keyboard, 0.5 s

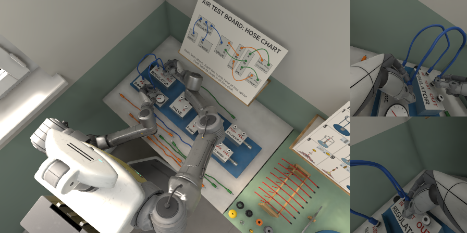R -153 1221 671, -84 53 8, 13 5 99, 0, tips 18 41 122, 19 64 123, 7 47 78, -11 43 70. L -201 1235 573, 51 52 69, 82 -6 -57, 0, tips 18 -38 122, 20 -62 123, 7 -47 79, -11 -44 70. Base. Camera 2036, -7 95 31, 100 7 0

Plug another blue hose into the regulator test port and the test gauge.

R> f14 s1 thumb 1 7 -6 index 1 -7 -4 middle 0 0 -4 ring 0 1 -5 L> f14 s1 x1 thumb 2 -12 -7 index 2 10 -7 middle 0 0 -4 ring 0 0 -5
